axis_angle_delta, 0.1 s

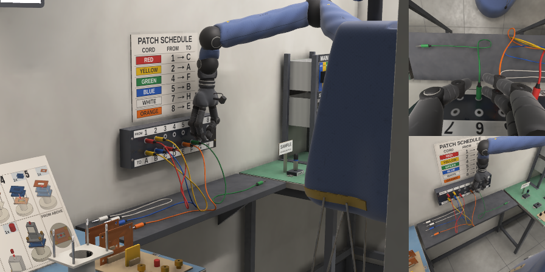R 790 -223 1052, 5 0 -100, 5 100 0, 21, tips 0 -23 176, 15 21 178, -15 21 178. Base. Camera -636 1636 1481, 60 -78 -18, -79 -61 0

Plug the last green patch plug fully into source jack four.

position: -2.2 -2.5 0.7; rotation: 0.06 -0.79 -0.61 9.1; gripper: 2.2; thumb: 0.0 -0.1 0.1; index: 0.0 -0.1 0.0; middle: 0.0 0.0 0.0
